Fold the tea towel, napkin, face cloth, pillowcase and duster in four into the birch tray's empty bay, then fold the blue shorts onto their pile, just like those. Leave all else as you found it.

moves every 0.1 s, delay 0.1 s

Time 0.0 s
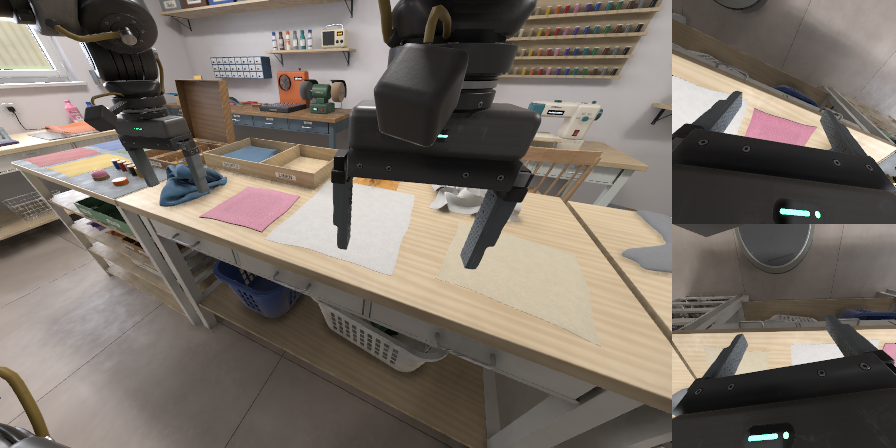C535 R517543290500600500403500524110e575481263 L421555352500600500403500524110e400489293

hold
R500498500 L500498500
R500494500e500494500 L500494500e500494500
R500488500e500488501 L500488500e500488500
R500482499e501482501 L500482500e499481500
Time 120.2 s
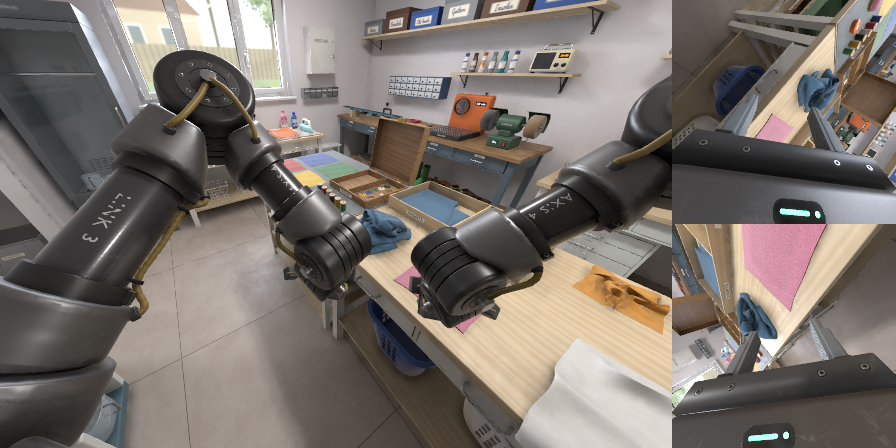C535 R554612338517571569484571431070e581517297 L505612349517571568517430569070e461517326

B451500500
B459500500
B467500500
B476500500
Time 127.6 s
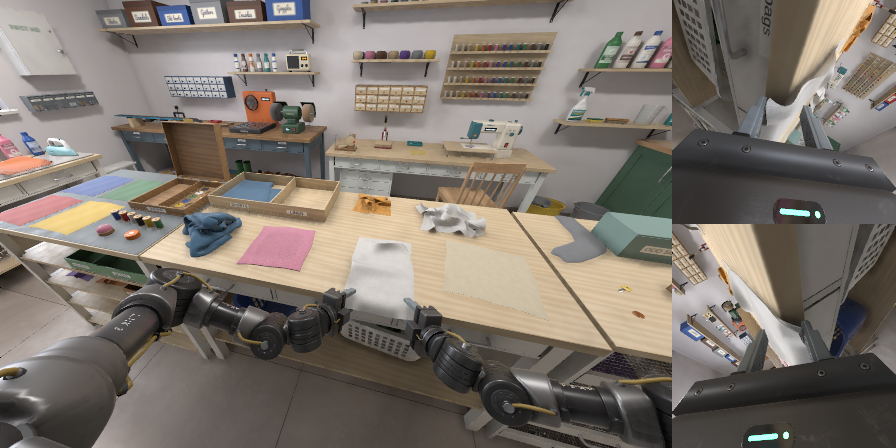C535 R553652348484544589488588454048e628606269 L514652357556544570512412545047e411606325

R499497497 L499497496
R500497498500500500496 L499497496500500500497
R500497498 L500497497
R500497499500500500496 L499497498500500500495
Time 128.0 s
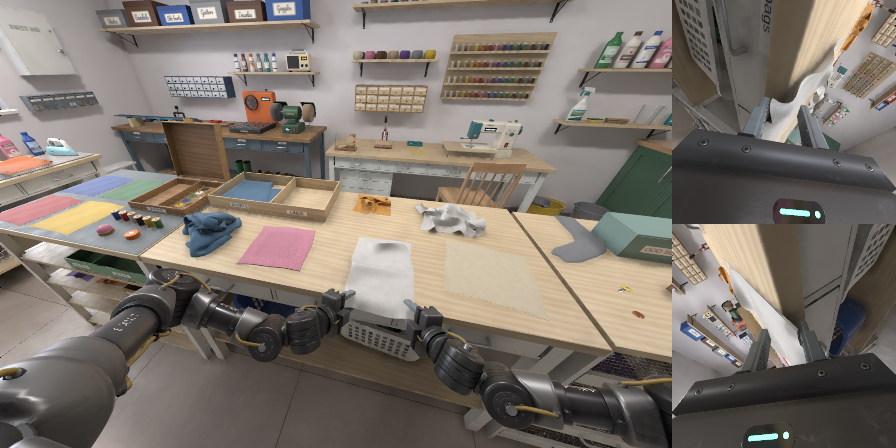C535 R553650347484544589488588454040e628606269 L514651355556544570512412545040e411606325

R499498498 L499497498
R499498498 L499498498
hold
L500499499
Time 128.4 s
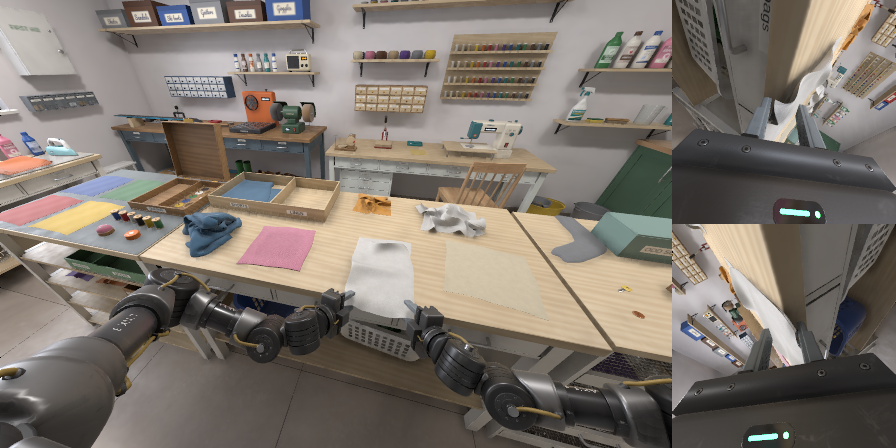C535 R552649346484544589488588454036e629606269 L513650355556544570512412545035e410606325

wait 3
R500499501 L500499499
R500498501 L500499498
R500497501 L499499497
R500497501 L499499496
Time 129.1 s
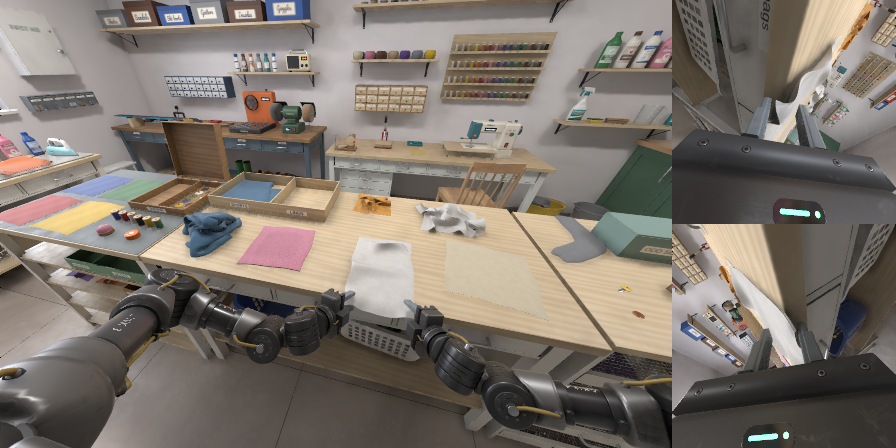C535 R552649346484544589488588454036e629606269 L513649354556544570512412545035e410606325

L499498496
R500498501500500500497 L499498497500500500497
R501499501 L499497498
R501498502 L500497498500500500494
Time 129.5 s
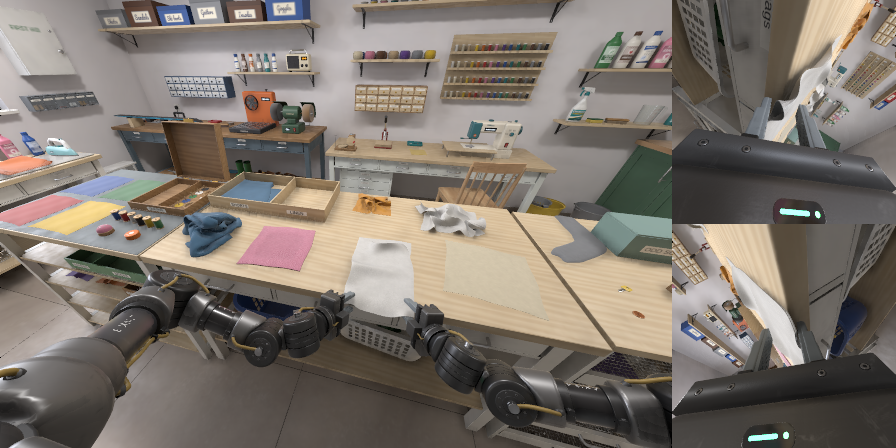C535 R553648347484544589488588454035e629605269 L513649353556544570512412546035e410607325

R501499502500500500497 L500497498
L500497499
hold
R500499500 L500499500
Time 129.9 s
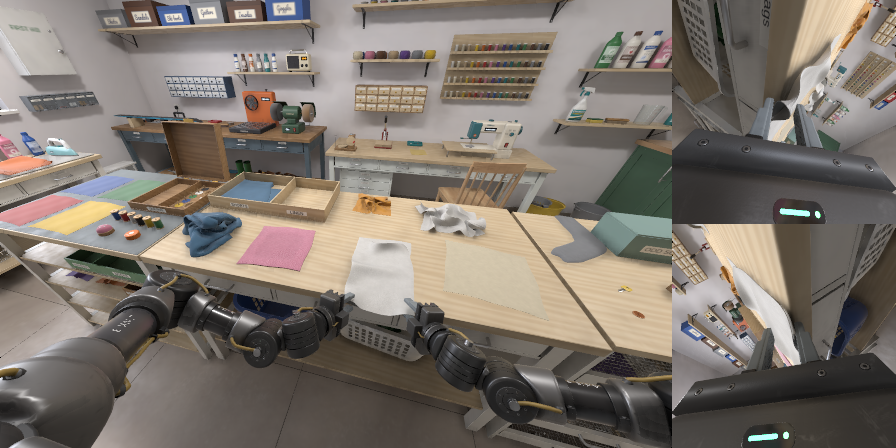C535 R553648347484544589488588454030e629604269 L513647352556544570512412546029e410606325

Re499497503
hold
hold
hold
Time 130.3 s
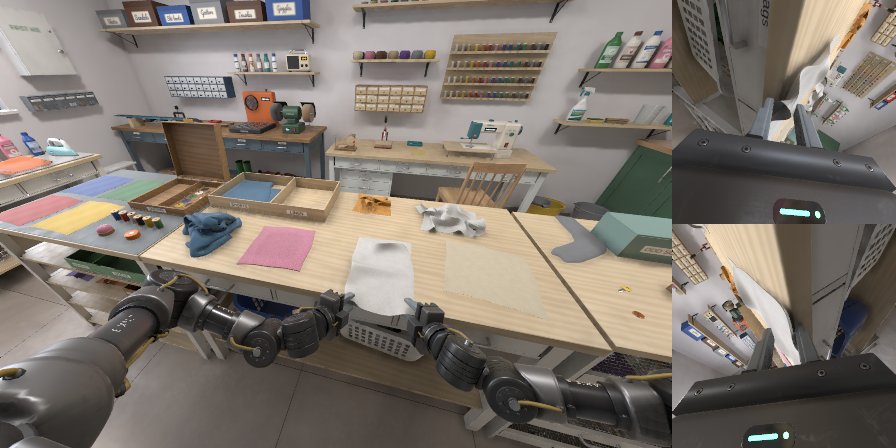C535 R553648347484544589488588454030e629604270 L513647352556544570512412546029e410606325

R500500500 L501500502
R500500500500500500497 L501500504500500500503
R500501500 L501500505
L501500506
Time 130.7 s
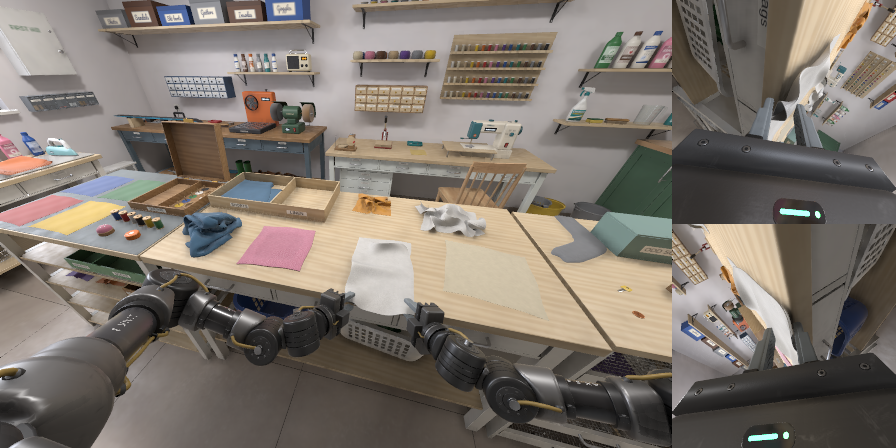C535 R553648348484544589488588454027e629604270 L513648353556544570512412545029e410606325

R499501499 L501500505e501494504
R499501499500500500493 L501500505500500500494
L501501503
R500501499500500500495 L500502501500500500487
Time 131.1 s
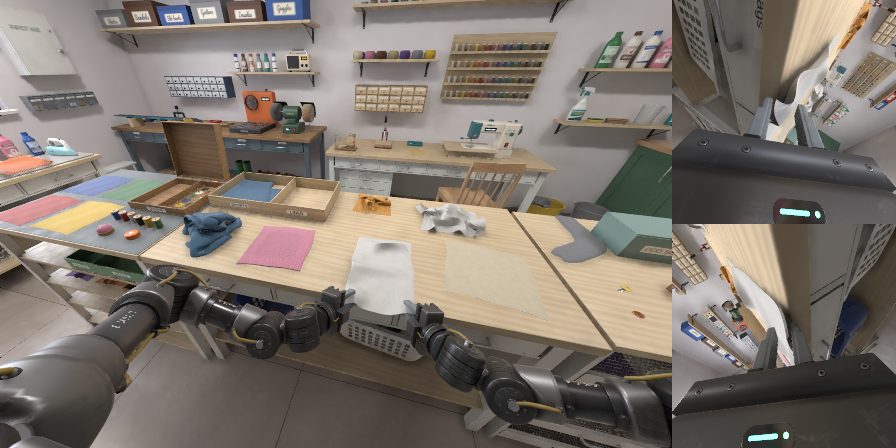C535 R553648347484544589488588454020e629604270 L513647355556544570512412545030e410604326

R500501498 L500502499
R499501497500500500495 L499502498500500500492
R499501498 L500502498
R499502498 L500503498500500500496
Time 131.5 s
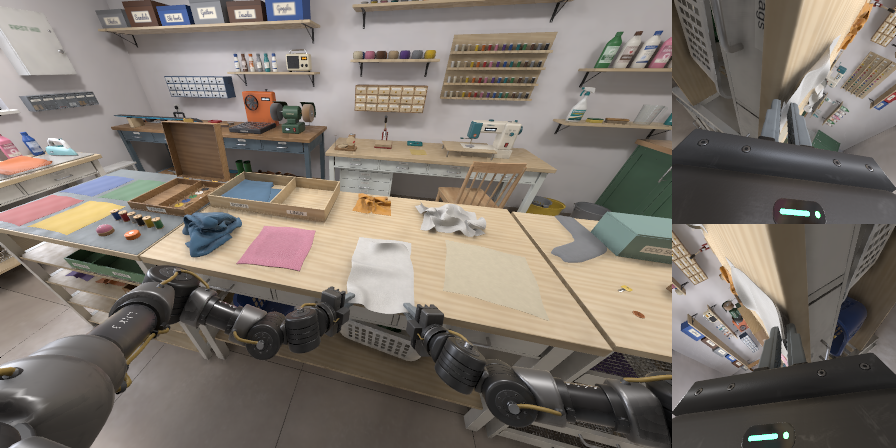C535 R552649347484544588488588454010e629604269 L513648355556544570512412545012e410604326

L500503499
R500502498500500500490 L499502499500500500495
L499502499
R500502498 L499503498
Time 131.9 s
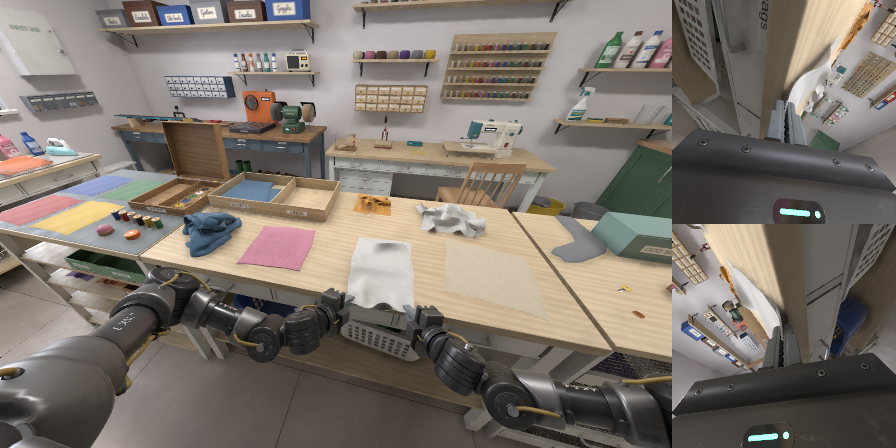C535 R552649346484543589488588455003e628605269 L513649355556543570511412545003e410606326

hold
L500503499
R500502499
hold
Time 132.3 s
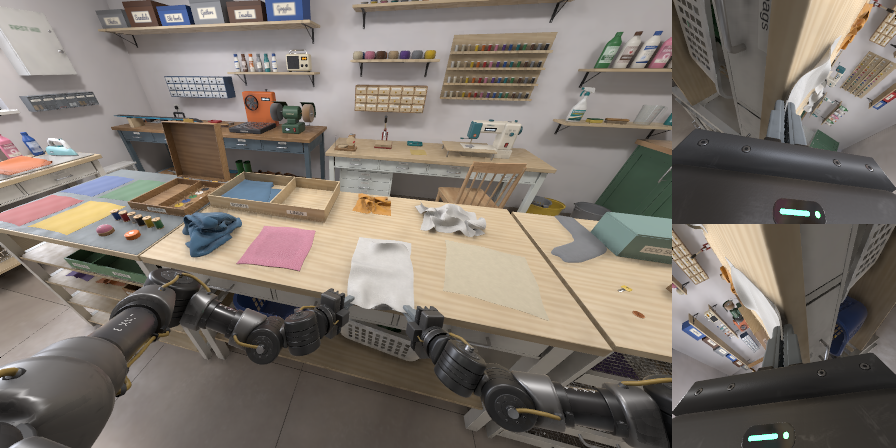C535 R552649346484543589488589455003e628606269 L513649355557543570511411545003e410606325

hold
hold
R501492502498500500500 L500492503498500501500
R503482505497500500500 L500482507497500501500
R504474507496500501500 L500475510496500501500
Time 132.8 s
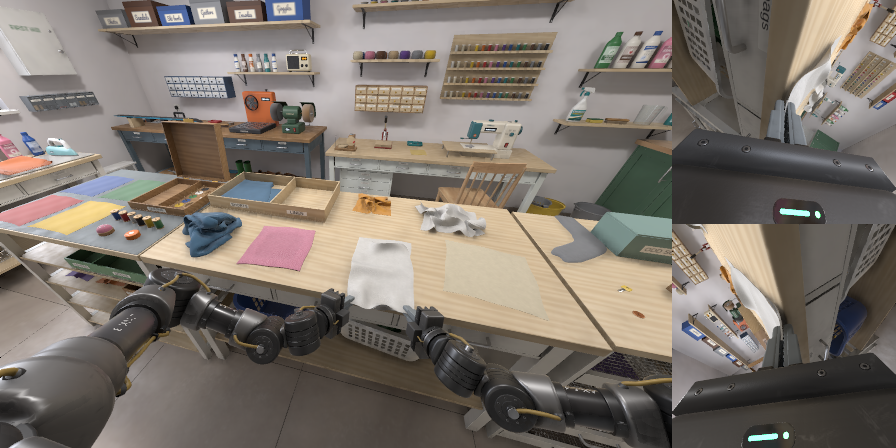C535 R552648346484543589488588455003e629605269 L513648355556543570511412545003e410605326

R504474507496500501500 L500474509496501501500e494465513
R505473507496500501500 L500473509496501501500
R505473507e506465511 L499474510496500501500
R505470509497500500500e503462514 L500471512
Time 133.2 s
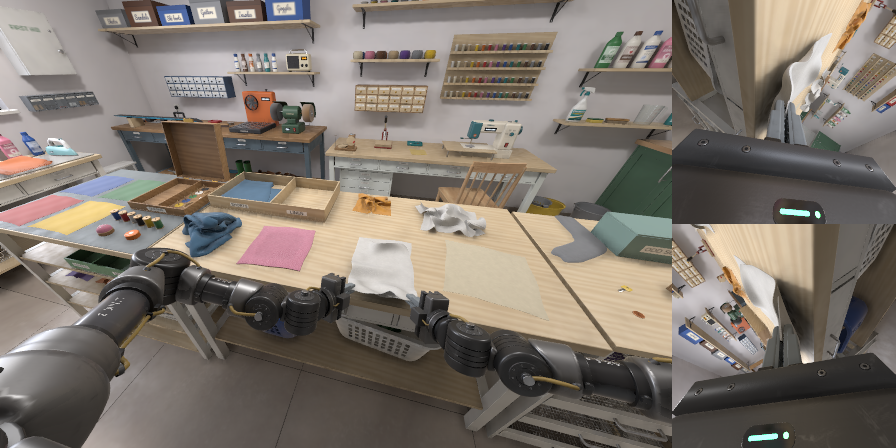C535 R554638349483547586487586450003e633594272 L514638359557547568513414549003e408593330

R504466512497500500500e500460516 L501466514498499501500
R505463514e497459515 L502463515498499502500
R505463514498500500500 L502463516
R505463514498500500500 L502463516498500501500
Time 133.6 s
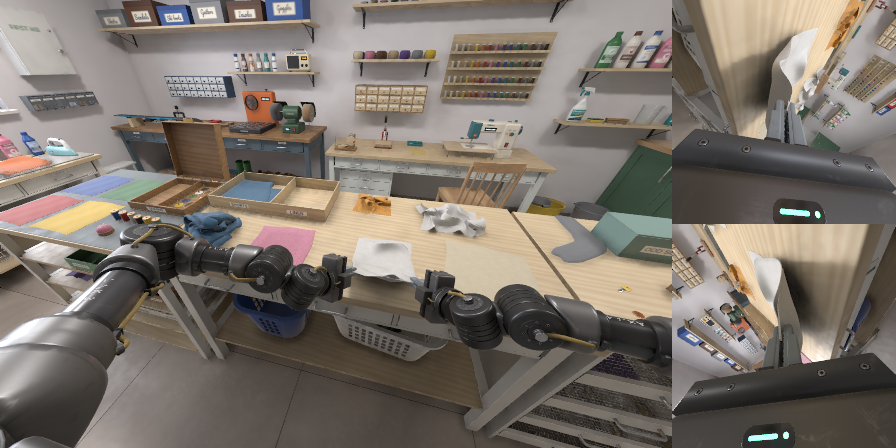C535 R555625353483550585486584448003e633579277 L515625364556549566513416552003e410579335

R505463514498500500500 L502464515498500501500
R505462514498500500500 L502463515
R505463514498500500500 L502463515499499501500
R505462514498500500500e495466505 L502463516498499501500e508465503
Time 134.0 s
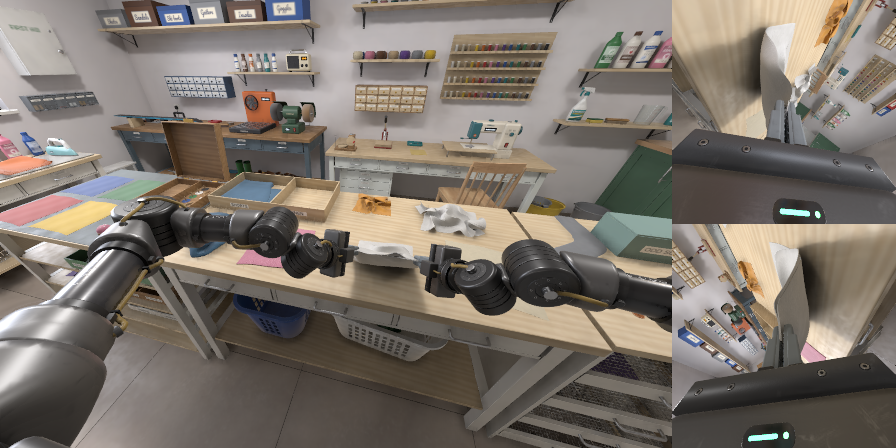C535 R557609360482552584486583446003e631562282 L516609370556551565513417554003e414563337

R504462514e494467504 L502463515
R503463510499500500500e496469500 L502464512
R502465506 L500465508
R502464505 L500465506
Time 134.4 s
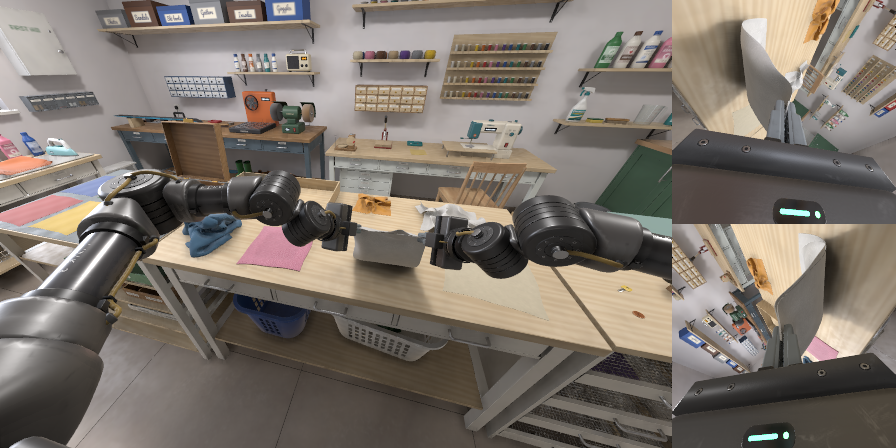C535 R558594365482553583486582445003e629550283 L517594375556552564513418555003e416551337

R502464504 L500465505
R502465504 L500465506
R502465504 L500465506
R502465505 L500466506
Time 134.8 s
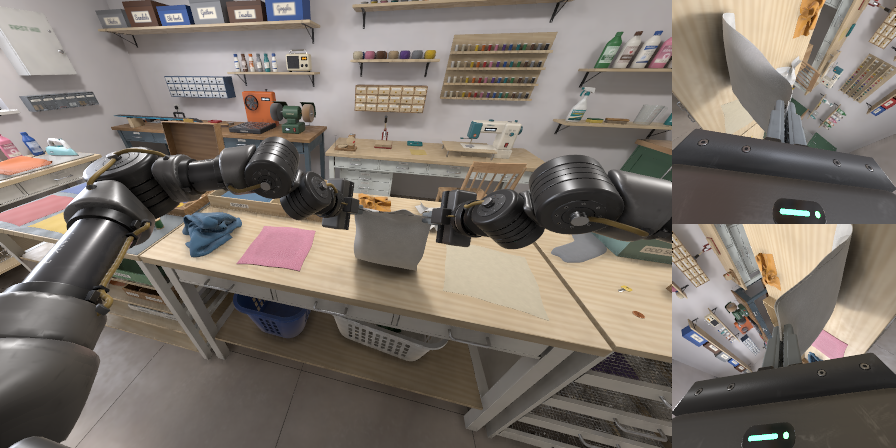C535 R559581367482553583486582445003e627543282 L518581377556552564513418555003e417545337

R502464505 L500465505e504473494
R502465505 L500465505e505474494
R502464503 L500465504
R500463496 L498465498500500501500
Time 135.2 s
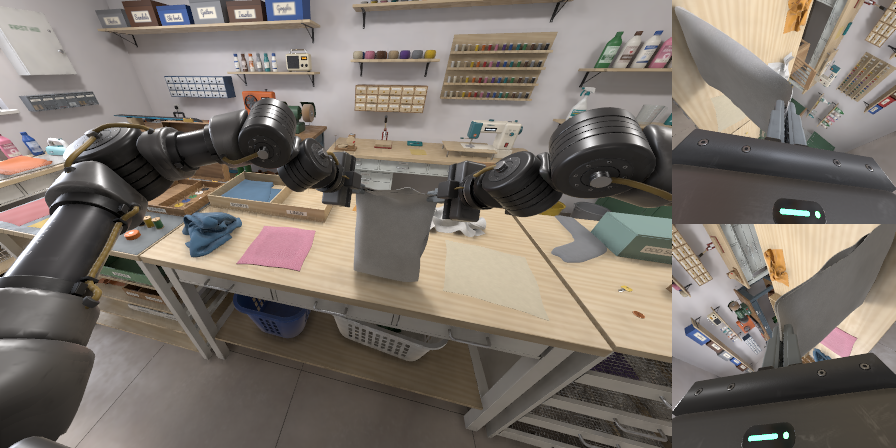C535 R559568369482553583486582445003e625535281 L518567379556552564513418555003e418535335

R498463489e495472490 L496464490
R497462483 L495463485
R497461481 L495462483
R497461482 L495462483
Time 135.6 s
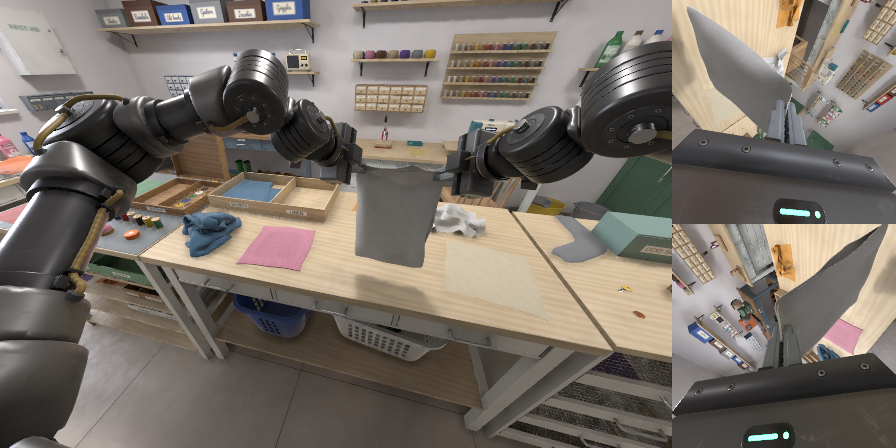C535 R558551365482553583486582445003e623522277 L517551375556552564514418555003e419524330

R497465485 L496465485e500469484
R498477490 L497477491e499476487
R499490495
hold
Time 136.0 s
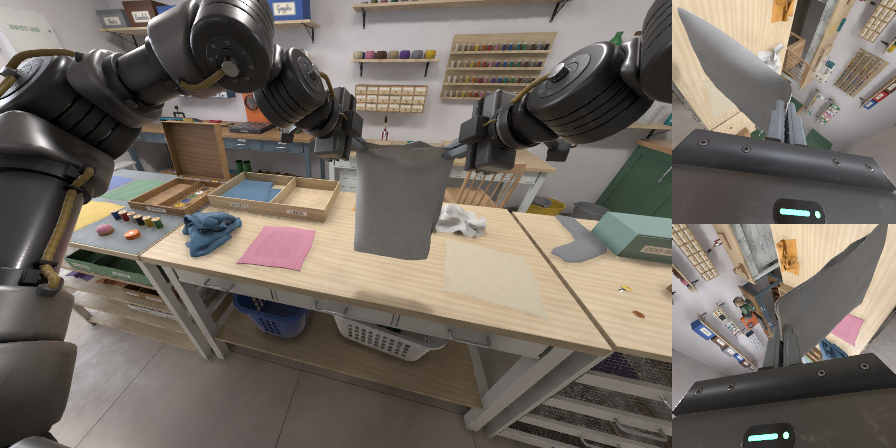C535 R557540360482553583486582445003e621516275 L516539370556552564514418555003e419516326

hold
hold
hold
hold
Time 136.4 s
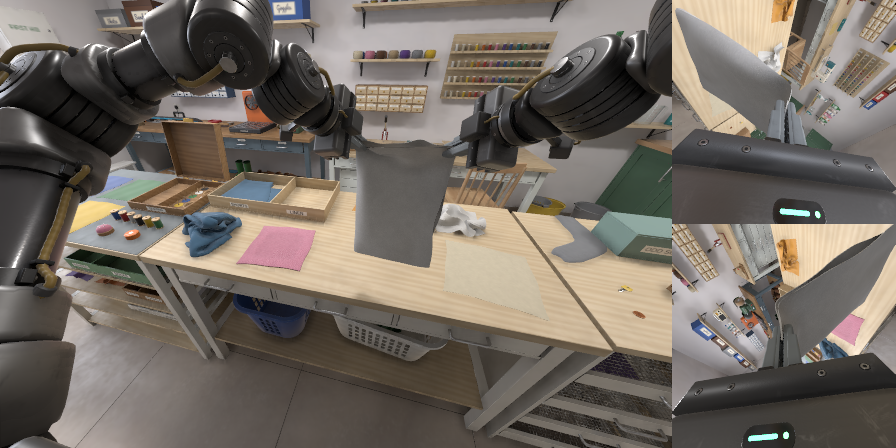C535 R557539359482553583486582445003e621516274 L516539370556553564514418556003e419515326

hold
R501501500
hold
hold
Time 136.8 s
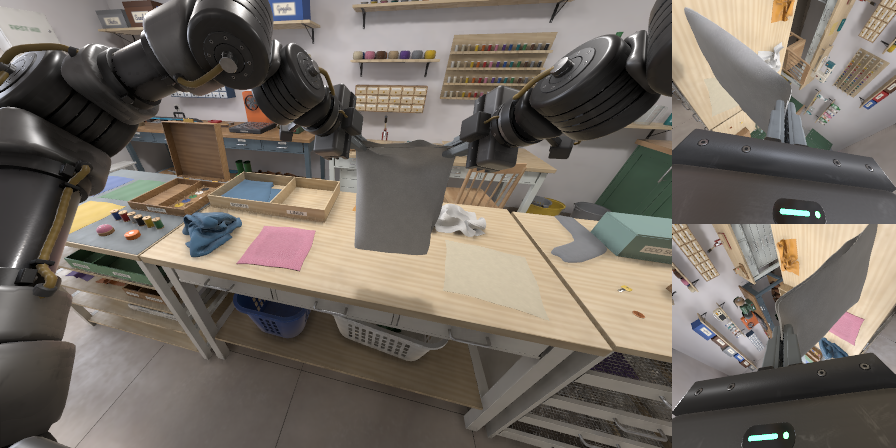C535 R557539359482553583486582445003e621516274 L516539370556553564514418555003e419515326

hold
B500500504
B500500513
B500500525
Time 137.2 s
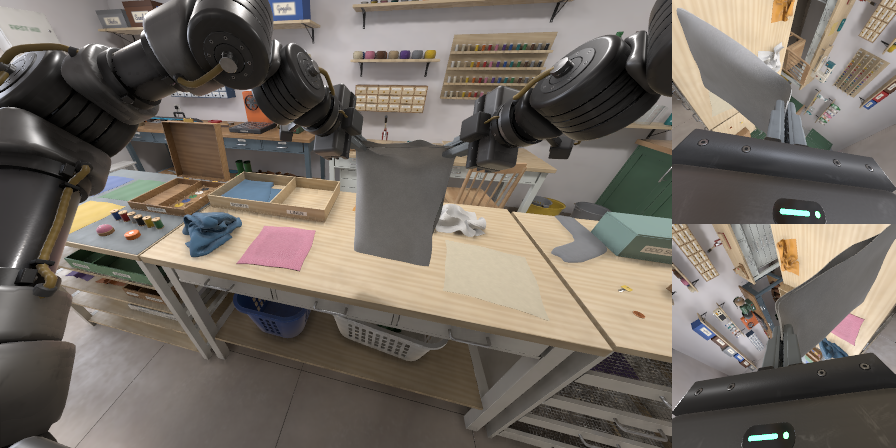C535 R557539359482553583486582445003e621516274 L516539370556553564514418555003e418515326

L496501502 B500500536
R497501501 B500500545
B500500554
R499500500 B500500562
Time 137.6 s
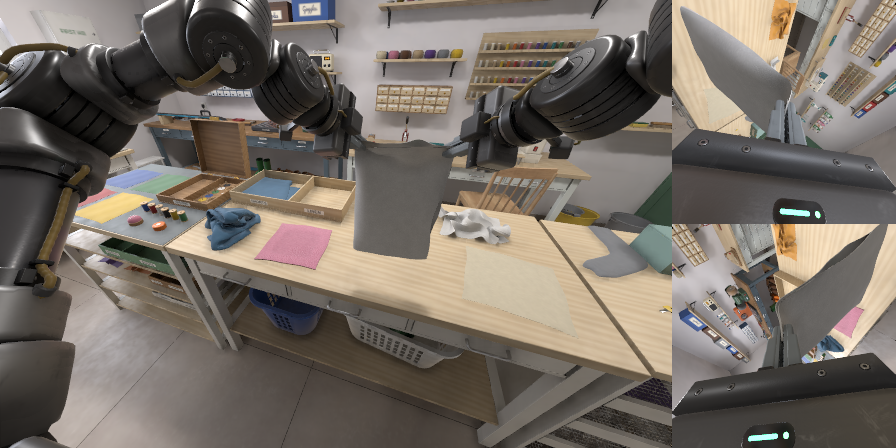C535 R557539360482553583485582445003e621516274 L516539370556553564514418555003e418515326

L498501500500499501500 B500500568
B500500573
B500500579
R499500500 L498501501 B500500582
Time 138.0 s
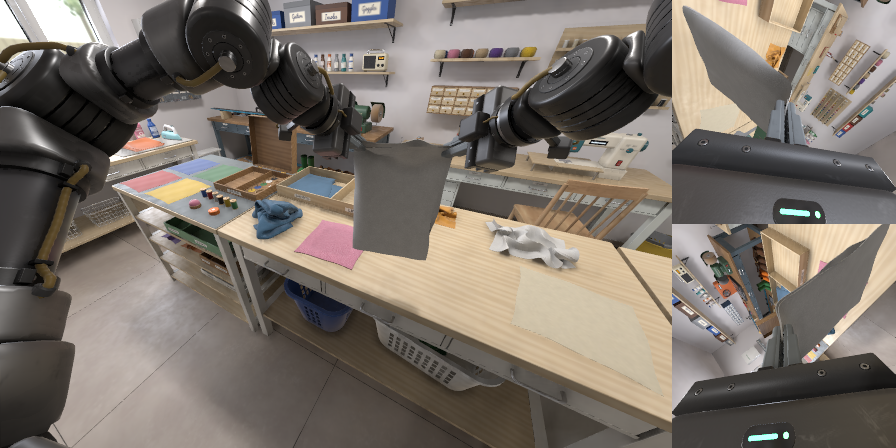C535 R557539360482553583485582445003e621516275 L515539370555553565514418556003e418515326

B500500582
B500500582
L499501500 B500500581
B500500578
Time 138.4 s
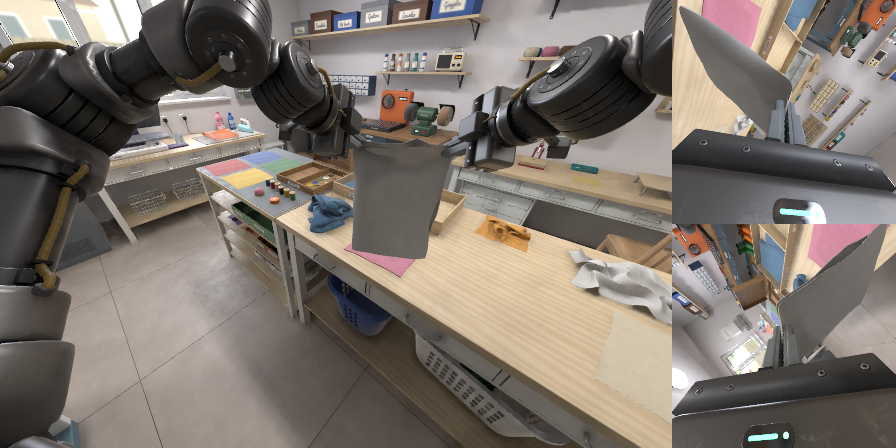C535 R557539360482553583486582445003e621516275 L515539370555553565514418556003e419515325

B500500575
R501501499 B500500569
B500500562
L501501500 B500500555
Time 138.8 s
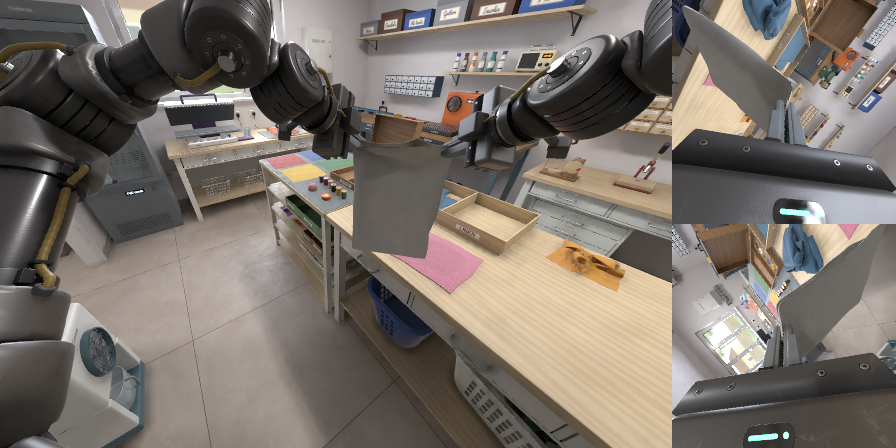C535 R557539360482553583486582445003e621516275 L515539370555553565514418556003e418515326

B500500546
R503500499 B500500536
R503500499 L501501500 B500500525
B500500515
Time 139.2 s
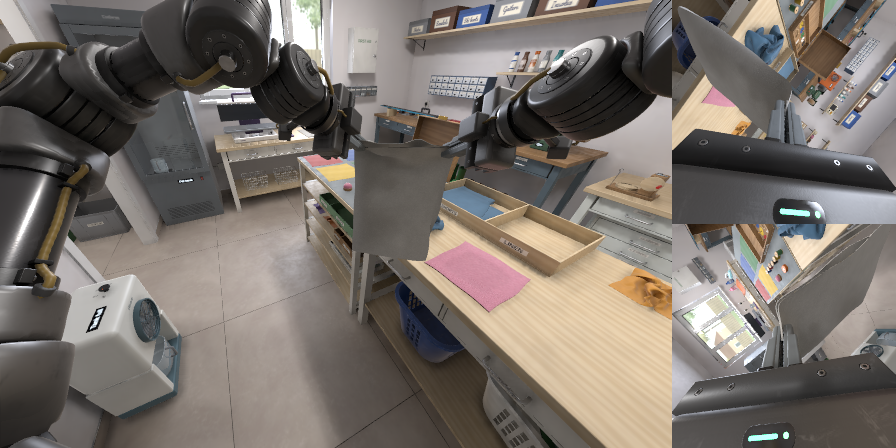C535 R557539360482553583486582445003e621516275 L515539370555553565514418556003e419515326

R503501499 L502501501 B501500506
R503501499 L502501501 B506500500
B514500499
B523500499
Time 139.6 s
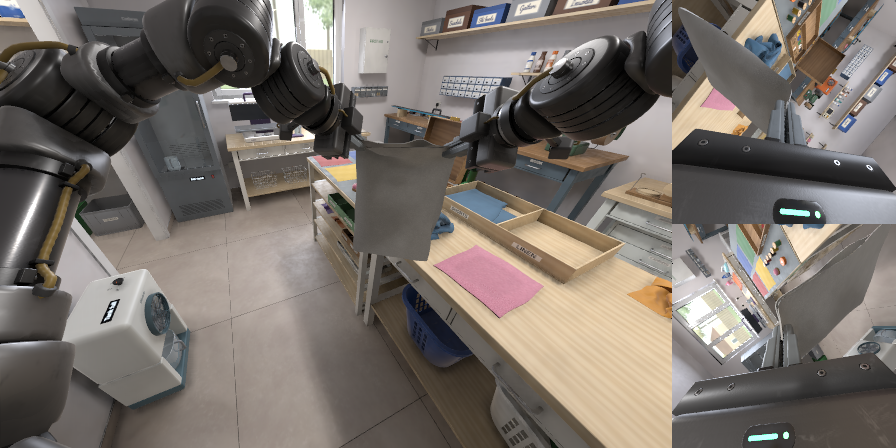C535 R557539360482553583485582445003e622516276 L516539370555553565514418555003e419515328

L500504505 B532500500
B540500500
R501502503 B546500501
B552500501
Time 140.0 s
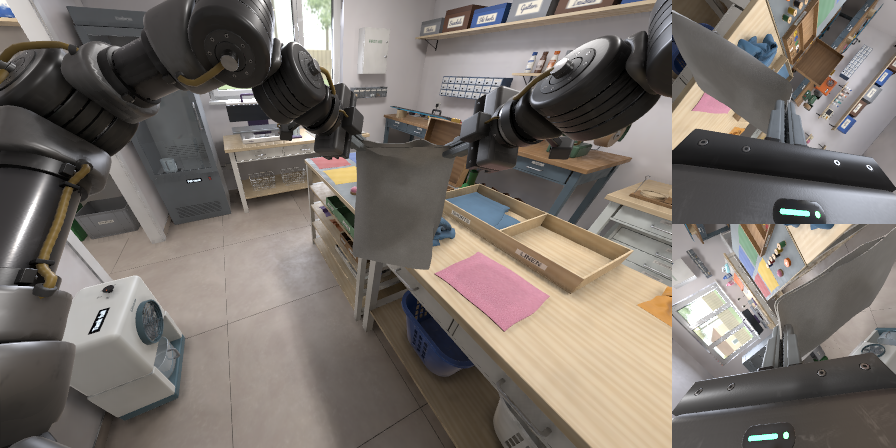C535 R557539360482553583485582445003e622516277 L516539370555553565514418556003e420515328

B559500501
B564500501
B568500501
B571500501
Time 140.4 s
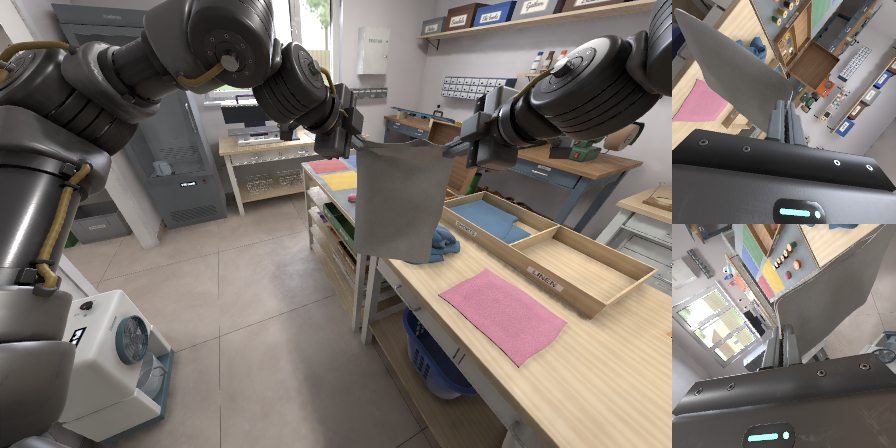C535 R557539360482553583485582445003e621516275 L516539370555553565514418555003e419515327

B573500501
B572500501
B572500501
B572500501
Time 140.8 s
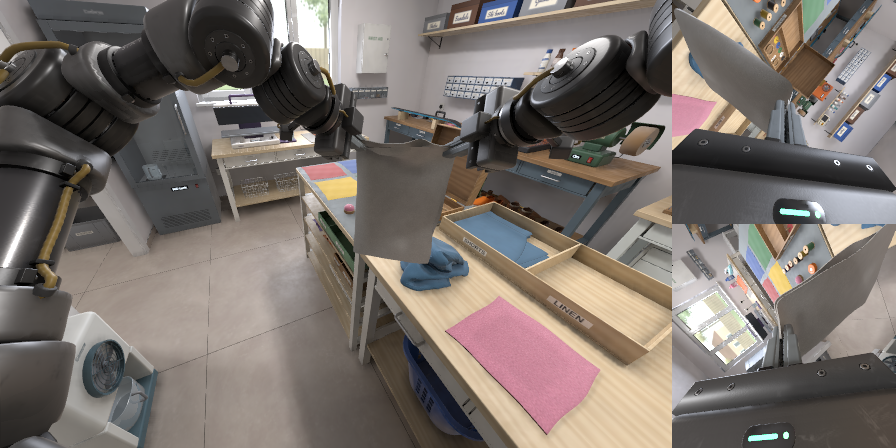C535 R557539359482553583485582445003e621516274 L516539370555553564514418556003e419515325

B570500501
B566500501
B561500501
B556500501
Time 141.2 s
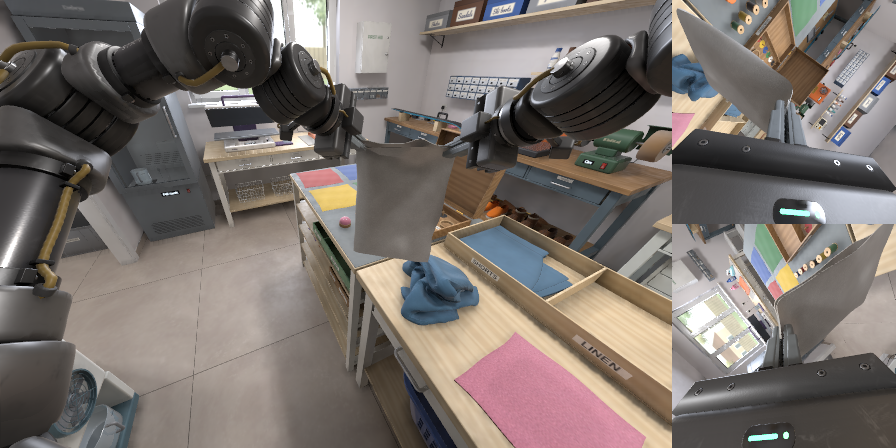C535 R557539359482553583485582444003e621516274 L516539370555553564514418556003e419515325

B550500501
B543500501
B536500501
B528500500
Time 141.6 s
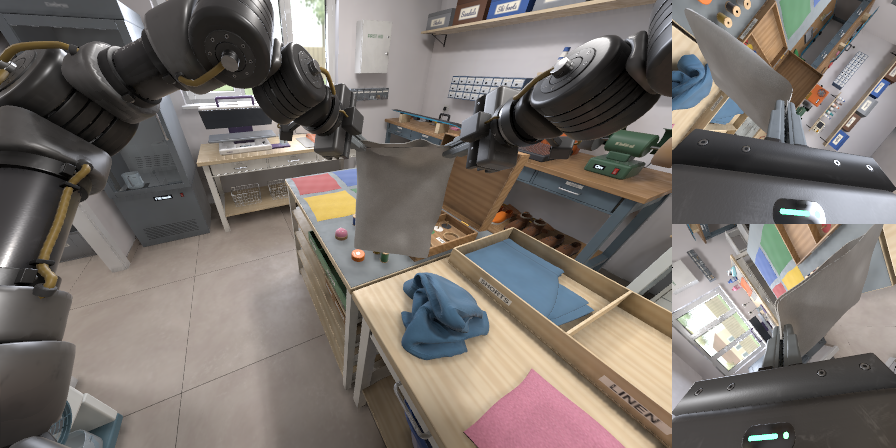C535 R557539359482553583485582444003e621516276 L516539370555553564514418556003e419515327

B520500500
B512500500
B504500498
B499500492
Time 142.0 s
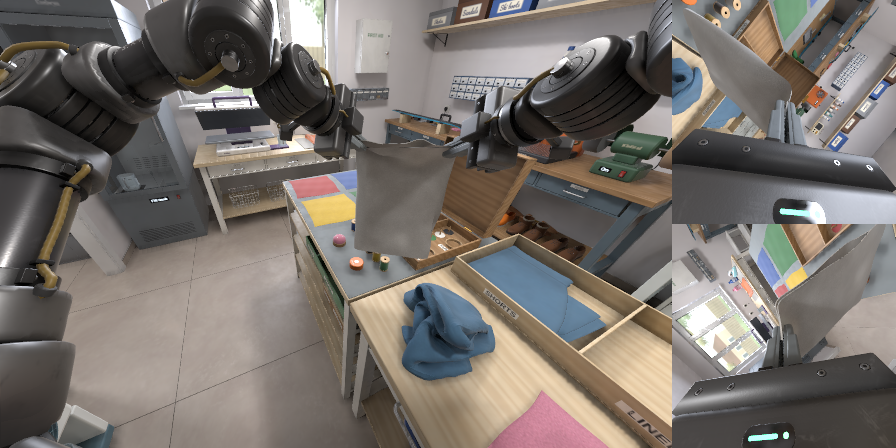C535 R557539359482553583485582444003e621516274 L516539370555553564514418556003e419515325

B499500481
B500500470
R504501500 L502502502 B500500459
L503503502500501501500 B500500450
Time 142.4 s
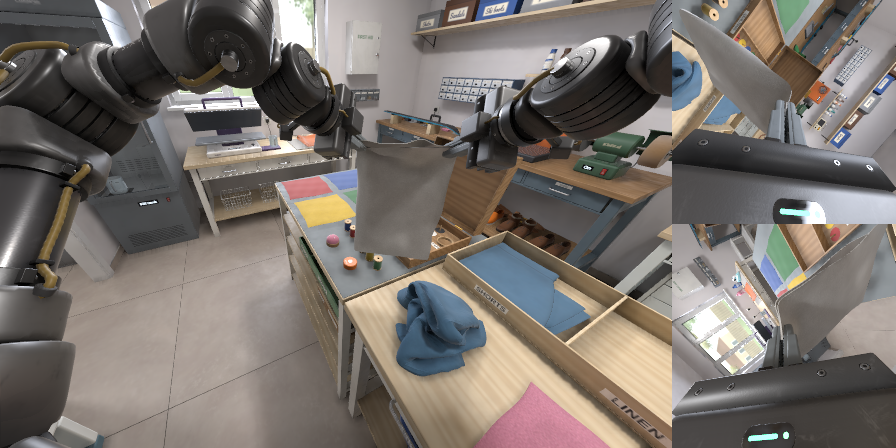C535 R557539360483553583486582445003e622516275 L516539370555553565513418556003e420515326

R503501499500500500500 B500500442
L500500499 B500500436
R501500498 B500500430
R501500499 L500500500 B500500423
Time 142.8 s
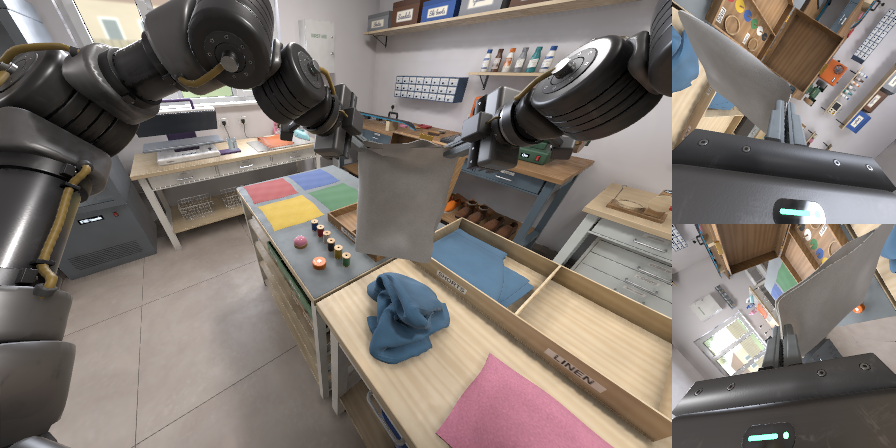C535 R558539359483553583485582445003e621516274 L516539370556553564514418556003e419515326

L501501501 B500500419
B500500418
B500500416
B500500417
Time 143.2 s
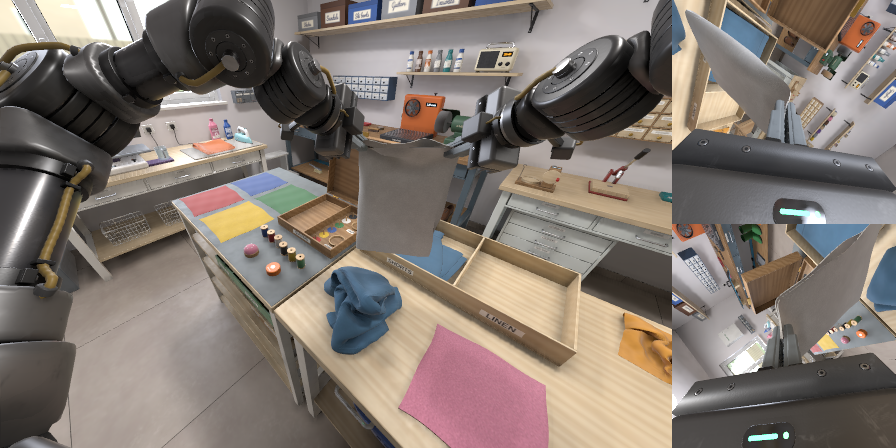C535 R558539359483553583485582445003e621516274 L516539370556553564514418556003e419515326

B500500419
R500500499 B500500423
B500500427
B500500433
